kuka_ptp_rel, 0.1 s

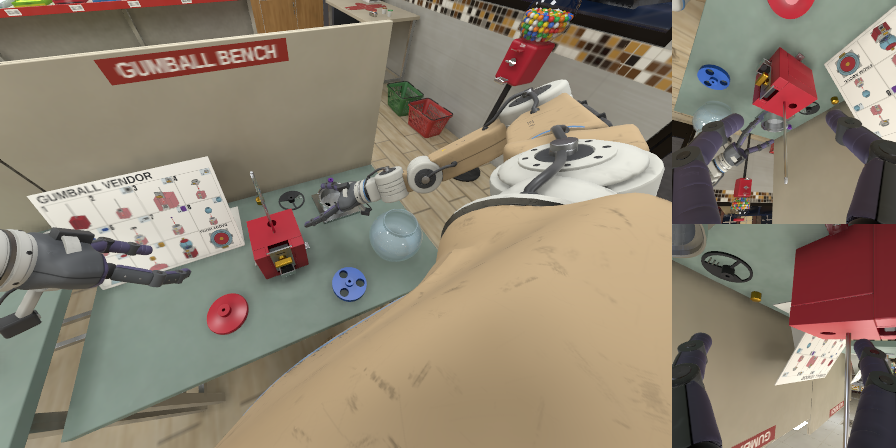R joints 59 78 -105 117 10 -15 -24, 425 -326 170, 73 39 -56, -50 86 -6, 126, tips 0 -75 146, 0 74 147. L joints 103 24 -87 109 -65 5 18, 391 30 335, 15 -47 -87, 95 31 0, 76, tips 0 47 146, 0 -45 147. Torso joints 564. Base. Head -44 53. Camera 70 -54 665, 43 -42 -80, -70 -71 0

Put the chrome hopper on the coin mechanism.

R: PTP_REL {A1 2.22, A2 0.18, A3 1.44, A4 -4.00, A5 -6.71, A6 3.90, A7 1.27}
R: GRIP(125.6)
L: GRIP(76.2)
